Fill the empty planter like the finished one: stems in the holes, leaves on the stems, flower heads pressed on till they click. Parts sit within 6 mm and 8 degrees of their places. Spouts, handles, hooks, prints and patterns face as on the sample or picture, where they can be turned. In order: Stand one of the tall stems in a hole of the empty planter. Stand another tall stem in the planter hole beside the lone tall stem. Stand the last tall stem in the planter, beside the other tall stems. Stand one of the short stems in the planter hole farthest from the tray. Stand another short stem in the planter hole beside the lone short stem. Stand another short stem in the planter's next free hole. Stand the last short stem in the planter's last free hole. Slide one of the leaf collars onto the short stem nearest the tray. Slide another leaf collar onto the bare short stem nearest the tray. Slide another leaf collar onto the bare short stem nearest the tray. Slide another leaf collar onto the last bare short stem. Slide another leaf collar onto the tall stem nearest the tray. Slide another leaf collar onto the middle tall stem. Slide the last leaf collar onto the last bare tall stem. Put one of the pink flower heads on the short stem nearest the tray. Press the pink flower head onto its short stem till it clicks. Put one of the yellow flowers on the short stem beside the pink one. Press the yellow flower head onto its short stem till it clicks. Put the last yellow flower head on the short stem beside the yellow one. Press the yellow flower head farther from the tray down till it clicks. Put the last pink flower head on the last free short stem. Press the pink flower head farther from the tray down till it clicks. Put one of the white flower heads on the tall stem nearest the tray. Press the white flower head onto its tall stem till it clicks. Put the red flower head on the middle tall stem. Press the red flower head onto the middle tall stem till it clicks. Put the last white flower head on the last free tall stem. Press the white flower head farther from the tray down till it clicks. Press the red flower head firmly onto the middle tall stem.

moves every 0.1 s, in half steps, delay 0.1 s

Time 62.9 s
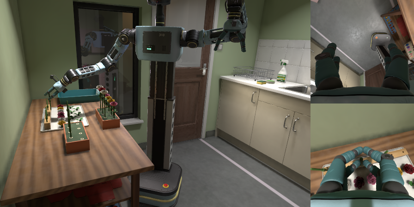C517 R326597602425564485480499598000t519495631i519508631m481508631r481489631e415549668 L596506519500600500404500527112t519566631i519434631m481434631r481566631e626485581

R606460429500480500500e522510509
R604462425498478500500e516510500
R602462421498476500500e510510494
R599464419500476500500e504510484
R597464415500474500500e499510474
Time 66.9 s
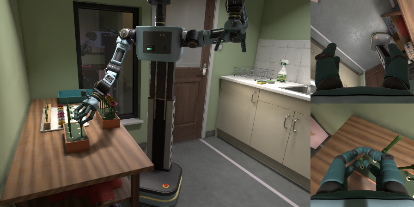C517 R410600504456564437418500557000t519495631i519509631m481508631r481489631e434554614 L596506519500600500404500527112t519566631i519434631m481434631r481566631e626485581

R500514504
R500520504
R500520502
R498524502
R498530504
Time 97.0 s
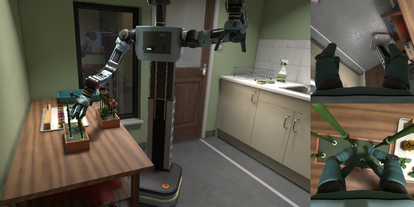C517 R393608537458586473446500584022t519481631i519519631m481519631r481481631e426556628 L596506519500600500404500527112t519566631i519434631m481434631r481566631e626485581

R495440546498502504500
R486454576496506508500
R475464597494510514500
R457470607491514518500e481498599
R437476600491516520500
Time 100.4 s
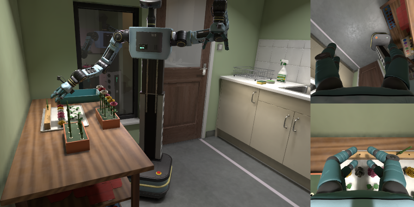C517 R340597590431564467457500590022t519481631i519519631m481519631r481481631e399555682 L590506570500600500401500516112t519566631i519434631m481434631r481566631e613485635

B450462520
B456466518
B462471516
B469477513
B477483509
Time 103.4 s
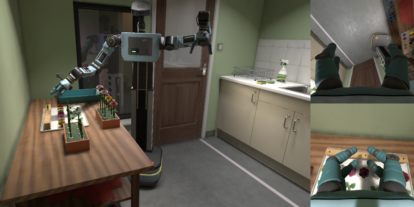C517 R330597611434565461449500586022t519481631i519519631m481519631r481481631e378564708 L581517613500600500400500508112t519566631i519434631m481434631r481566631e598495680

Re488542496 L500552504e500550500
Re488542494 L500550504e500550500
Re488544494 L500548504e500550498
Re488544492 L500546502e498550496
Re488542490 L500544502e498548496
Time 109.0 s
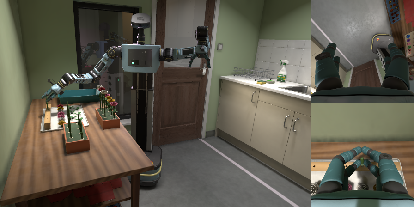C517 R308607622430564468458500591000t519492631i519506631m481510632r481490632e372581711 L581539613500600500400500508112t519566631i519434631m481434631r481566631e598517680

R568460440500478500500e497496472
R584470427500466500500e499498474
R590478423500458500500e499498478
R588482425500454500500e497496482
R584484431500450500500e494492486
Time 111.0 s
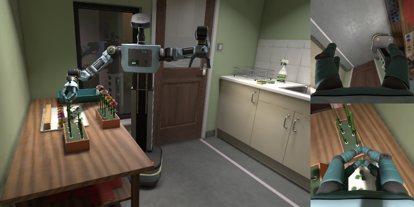C517 R373594567508565424401500489000t519492631i519506631m481510632r481490632e371573684 L581539613500600500400500508112t519566631i519434631m481434631r481566631e598517680

R572528436498472500500
R551528454
R529520477
R512510490
hold
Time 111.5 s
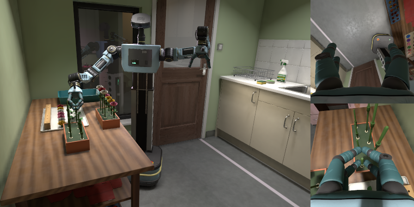C517 R388600554523564427405500470000t519492631i519506631m481510632r481490632e380571671 L581539613500600500400500508112t519566631i519434631m481434631r481566631e598518680

hold
hold
hold
hold
R500498504500498500500
hold
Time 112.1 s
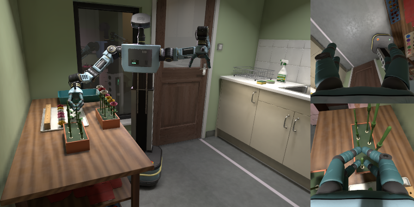C517 R388600553523564427405500470000t519492631i519506631m481510632r481490632e380571670 L581539613500600500400500508112t519566631i519434631m481434631r481566631e598518680

hold
hold
R498508502
R500514502
R500520502
R500520504
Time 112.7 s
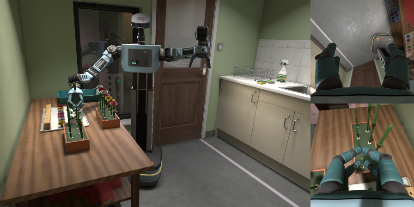C517 R388601553523564427405500469000t519492631i519506631m481510632r481490632e380571670 L581539613500600500400500508112t519566631i519434631m481434631r481566631e598518680

R498524504
R498530504
R498538504
R498542502
R498542502
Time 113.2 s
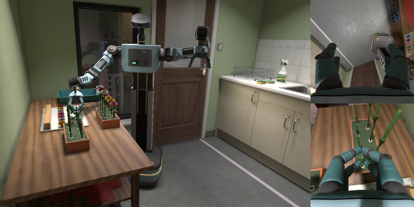C517 R388606554523564427405500469000t519492631i519506631m481510632r481490632e382572670 L581539613500600500400500508112t519566631i519434631m481434631r481566631e598517680

R498536502
hold
R498506502
R500498502
hold
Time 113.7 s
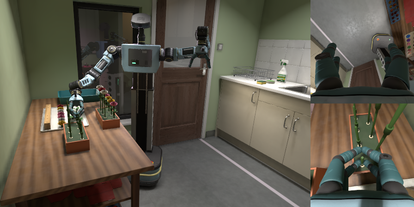C517 R388612554523564427405500469000t519492631i519506631m481510632r481490632e383573670 L581539613500600500400500508112t519566631i519434631m481434631r481566631e598517680

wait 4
R498496502
hold
hold
Rt500500499i500499499m500496498r500504498
Rt500496500i500504500m500502499r500499499
Rt500491500i500511500m500507499r500493499
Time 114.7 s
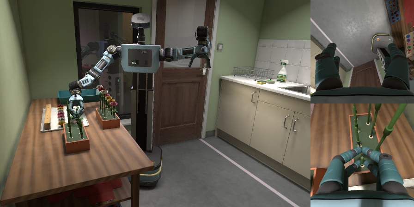C517 R388612554523564427405500469000t519492631i519506631m481510632r481490632e383573670 L581539613500600500400500508112t519566631i519434631m481434631r481566631e598518680

Rt500490500i500513500m500509499r500491499
Rt500492500i500510500
hold
Rm500502500
hold
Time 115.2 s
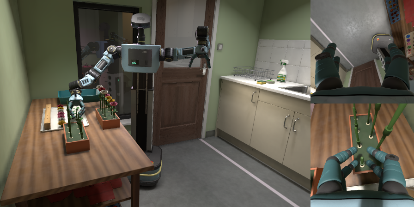C517 R388612554523564427405500469021t519481631i519518631m481518631r481482631e383573670 L581539613500600500400500508112t519566631i519434631m481434631r481566631e598518680

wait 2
R500482504
R500462504
R498438504
R498426506500502500500e478482501
R497434526502504500500
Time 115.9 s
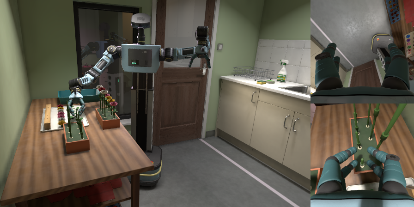C517 R388607554523564427405500469022t519481631i519519631m481519631r481481631e382573671 L581539613500600500400500508112t519566631i519434631m481434631r481566631e598518680

R494456554504506500500t500497500i500504500m500504500r500497500
R487490590510514500500
R481516611514522500500i500503500
R472544619518528501500
R466562615522532501500
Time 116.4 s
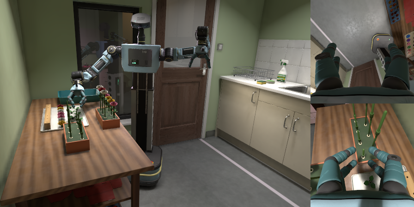C517 R386599566517568428403500477028t519478631i519522631m481522631r481478631e373574682 L581539613500600500400500508112t519566631i519434631m481434631r481566631e598517680

R465576609524534501500
R465580607524534503500
R471578605522532503500
R477574601518526503500e490506572
R485564584512518500500e494502558
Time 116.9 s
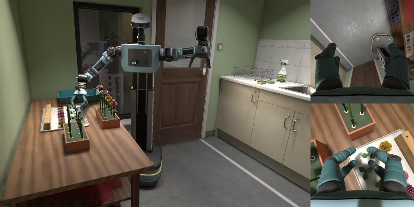C517 R379614590500578438400501501028t519478631i519522631m481523631r481478631e369577700 L581539613500600500400500508112t519566631i519434631m481434631r481566631e598517680

R490554560508510500500
R495534534504506500500
hold
hold
hold
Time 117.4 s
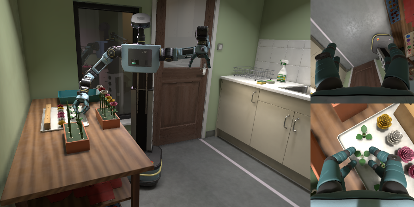C517 R377625602494582443401500510028t519478631i519522631m481523631r481478631e368578709 L581539613500600500400500508112t519566631i519434631m481434631r481566631e598517680

hold
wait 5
R500518500500498500500
R498538498
R498550498
R498548500
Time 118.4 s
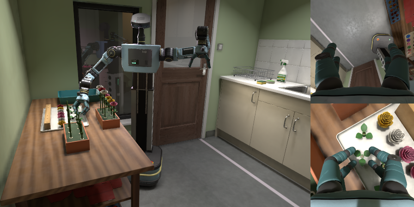C517 R377626602494582443401500510028t519478631i519522631m481523631r481478631e369578709 L581539613500600500400500508112t519566631i519434631m481434631r481566631e598517680

R500532502
hold
hold
hold
R500500502t500504500i500495500m500496500r500505500
hold
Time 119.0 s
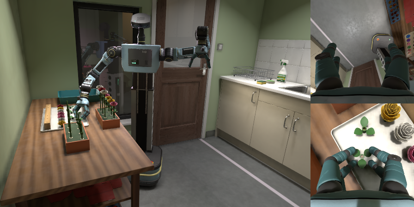C517 R376634601494582443400500510028t519478631i519522631m481523631r481478631e371580709 L581539613500600500400500508112t519566631i519434631m481434631r481566631e598517680

Rt500504500i500495500m500496500
Rt500501500i500498500m500498500
Rt500501500i500498500m500498500r500502500
Rt500501500i500498499m500498499r500503499
hold
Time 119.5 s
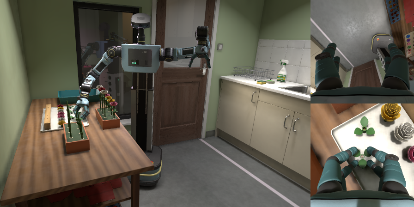C517 R376634601494582443400500510019t519482631i519517631m481519631r481482631e371580709 L581539613500600500400500508112t519566631i519434631m481434631r481566631e598517680

Rm500498499
hold
hold
R500494502
R500488502
R500478502
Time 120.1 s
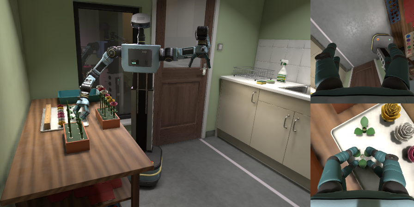C517 R376634601494582443400500510017t519483631i519516630m481519631r481483631e371580709 L581539613500600500400500508112t519566631i519434631m481434631r481566631e598517680

R500468500
R502446486
R507424468e487486464
R514410448
R516404434500498500500
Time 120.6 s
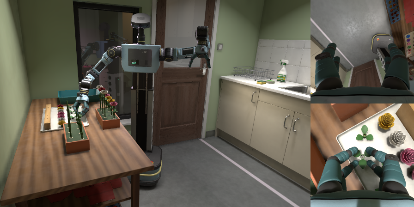C517 R377625599494582443400500510017t519483631i519516630m481519631r481483631e370579707 L581539613500600500400500508112t519566631i519434631m481434631r481566631e598517680

R518404425
R520406421
R523410417
R523414413
R523422409
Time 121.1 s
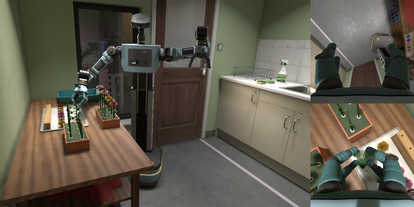C517 R381605583495582443400500509017t519483631i519516630m481519631r481483631e372576688 L581539613500600500400500508112t519566631i519434631m481434631r481566631e598517680

R525432405
R525452405
R525476411498498500500
R518504435
R509524460
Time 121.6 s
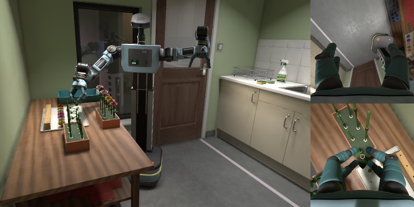C517 R387592562495582444400500509016t519483631i519516630m481519631r481483631e382568667 L581539613500600500400500508112t519566631i519434631m481434631r481566631e598517680

R503524482
hold
hold
hold
hold
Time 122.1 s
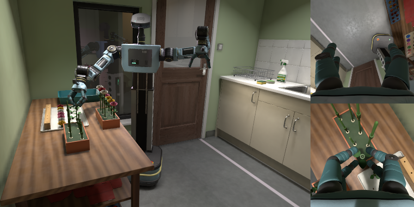C517 R388596556495582443400500508016t519483631i519516630m481519631r481483631e385567663 L581539613500600500400500508112t519566631i519434631m481434631r481566631e598518680

hold
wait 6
R498504502500504500500
R498508502500506500500
R498514502500506500500
R498518502
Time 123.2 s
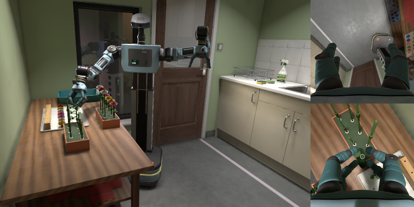C517 R388596556494582443400500510016t519483631i519516630m481519631r481483631e386567663 L581539613500600500400500508112t519566631i519434631m481434631r481566631e598517680

R498522502
R500528502
R500536504
R500544504
R498548504
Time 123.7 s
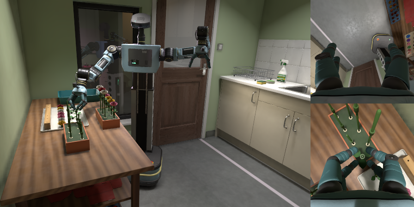C517 R388602556494582443401500511016t519483631i519516630m481519631r481483631e387569663 L581539613500600500400500508112t519566631i519434631m481434631r481566631e598517680

R498546504
R498532504e502502500
Re498498498
hold
R500498502
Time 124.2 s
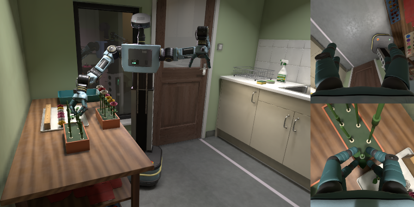C517 R388610556493582443401500511016t519483631i519516630m481519631r481483631e387570664 L581539613500600500400500508112t519566631i519434631m481434631r481566631e598517680

R500498502
hold
hold
Rm500498500
Rt500499500i500501501m500499500r500500499
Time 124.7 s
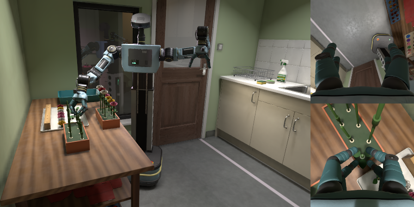C517 R388610556493582443401500511016t519483631i519516630m481519631r481483631e387570664 L581539613500600500400500508112t519566631i519434631m481434631r481566631e598517680

Rt500497500i500504501m500501500r500497500
Rt500495500i500506501m500503500r500495500
hold
Ri500504500
hold
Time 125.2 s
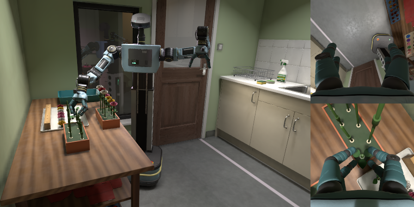C517 R388610556494582443401500511027t519478631i519521631m481522631r481478631e387570664 L581539613500600500400500508112t519566631i519434631m481434631r481566631e598517680

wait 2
R498486502
R498470502
R498446502
R498434506
R485442518498500500500
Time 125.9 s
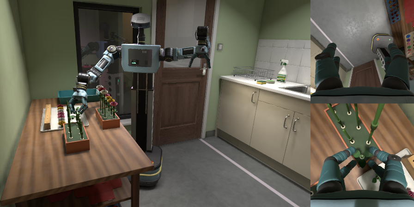C517 R388606556493582443401500511028t519478631i519522631m481522631r481478631e387570664 L581539613500600500400500508112t519566631i519434631m481434631r481566631e598517680

R469464531494500500500
R446502548488500502500
R436536560480498501500
R438570560474498503500
R448590554472498503500e469540599
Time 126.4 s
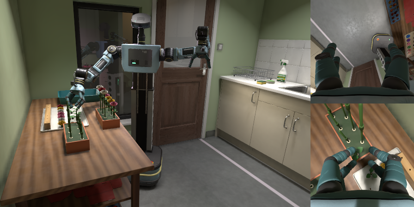C517 R381601563493578438401500511028t519478631i519522631m481522631r481478631e379572673 L581539613500600500400500508112t519566631i519434631m481434631r481566631e598518680

R464596549474500503500
R475592545478500501500
R485576538484500502500
R489558528
R494532516
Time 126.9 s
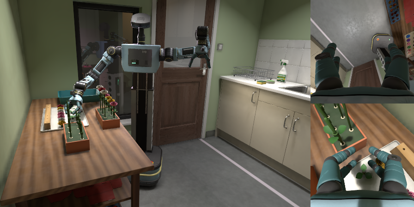C517 R373620573493566425401500510028t519478631i519522631m481522631r481478631e375580691 L581539613500600500400500508112t519566631i519434631m481434631r481566631e598517680

hold
hold
R500500502
hold
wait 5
R500518502498498500500
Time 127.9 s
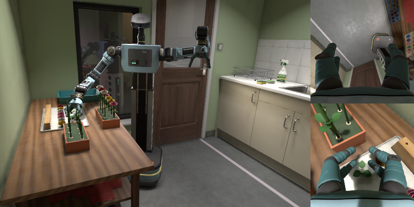C517 R372624575492565424401500510028t519478631i519522631m481522631r481478631e376581693 L581539613500600500400500508112t519566631i519434631m481434631r481566631e598517680

R500536502
R500550502
R500546500
R500532502
hold
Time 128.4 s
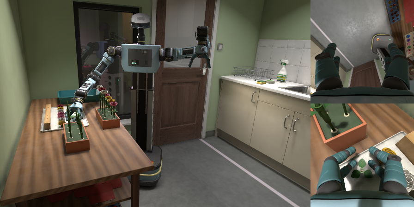C517 R372632574493564423400500509028t519478631i519522631m481522631r481478631e378582692 L581539613500600500400500508112t519566631i519434631m481434631r481566631e598517680

hold
hold
Rt500504500i500495500m500495500r500504500
hold
Rt500504500r500504500
Rt500501500
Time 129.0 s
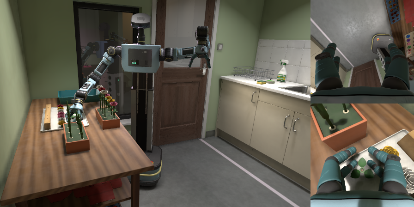C517 R372633575493564424400500509023t519480631i519519631m481519631r481480631e379583692 L581539613500600500400500508112t519566631i519434631m481434631r481566631e598517680

Ri500498500
Rt500501500m500498500r500502500
Rm500498499
hold
Rm500498499r500502499
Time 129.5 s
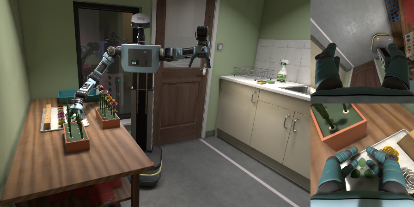C517 R372633575493564424400500509018t519482631i519516631m481518631r481481631e379583692 L581539613500600500400500508112t519566631i519434631m481434631r481566631e598517680

hold
hold
hold
hold
R500494502
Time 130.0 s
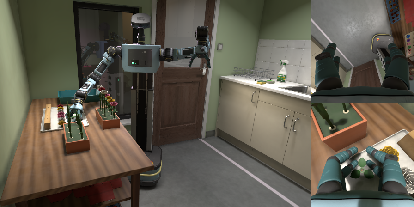C517 R372633575493564424400500509017t519483631i519516631m481518631r481482631e379583692 L581539613500600500400500508112t519566631i519434631m481434631r481566631e598517680

R500488502
R500480502
R500468500
R508438498500498500500e480486501
R518406497500496500500
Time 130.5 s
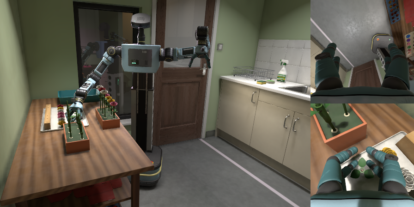C517 R372630575493564424400500509017t519483631i519516631m481518631r481482631e378582692 L581539613500600500400500508112t519566631i519434631m481434631r481566631e598517680

R532382495500494500500
R544374493500492500500
R550372490500490500500
R554372488500488500500e487474466
R554374488500488500500e489472460
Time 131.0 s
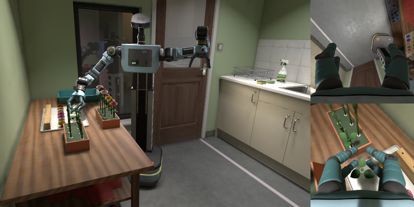C517 R379607573496564423400500505017t519483631i519516631m481518631r481482631e374579691 L581539613500600500400500508112t519566631i519434631m481434631r481566631e598517680

R552382490500490500500e493474456
R544402493
R534426495500496498500
R520456497
hold
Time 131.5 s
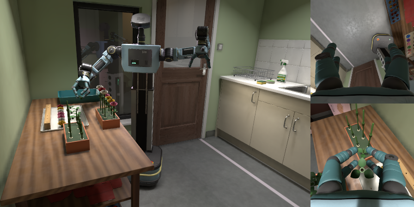C517 R390584571500564424400500499017t519483631i519516631m481518631r481482631e372574683 L581539613500600500400500508112t519566631i519434631m481434631r481566631e598518680

hold
hold
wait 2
B501501499
B502504496
B504510491
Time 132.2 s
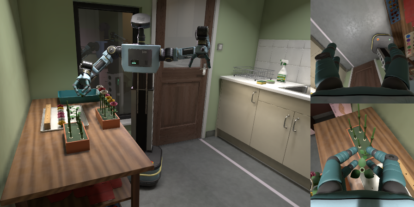C517 R391581570501564423400500499017t519483631i519516631m481518631r481482631e373573682 L581539613500600500400500508112t519566631i519434631m481434631r481566631e598518679

B507515487
B510520482
B513525478
B515530473
B517535469
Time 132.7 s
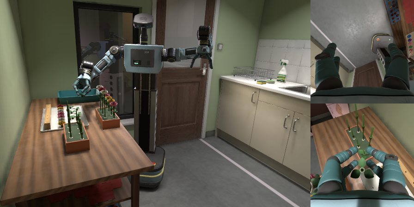C517 R391582570497564424400500504017t519483631i519516631m481518631r481482631e379573682 L582539603500600500401500513112t519566631i519434631m481434631r481566631e604518668

B519539465
B522543461
B524546457
B526550454
B528554451
